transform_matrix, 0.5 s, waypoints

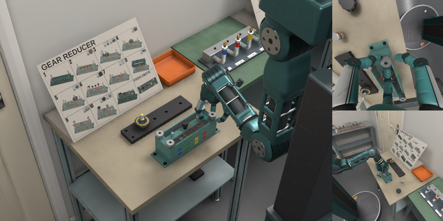R 378 -46 102, 1 0 -100, -75 66 0, 39, tips 0 -28 152, 25 14 152, -24 14 153. Base. Camera -499 666 1243, 61 -36 -71, -53 -85 -1
matrix: -0.658 -0.753 0.006 0.378 -0.753 0.658 0.001 -0.046 -0.005 -0.004 -1.000 0.102; gripper: 0.039; thumb: 0.000 -0.028 0.152; index: 0.025 0.014 0.152; middle: -0.024 0.014 0.153
base: 0.000 0.000 0.000

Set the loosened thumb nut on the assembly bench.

matrix: -0.898 -0.441 0.001 0.382 -0.441 0.898 0.005 -0.048 -0.003 0.004 -1.000 0.102; gripper: 0.017; thumb: 0.000 -0.016 0.149; index: 0.012 0.007 0.148; middle: -0.010 0.006 0.148
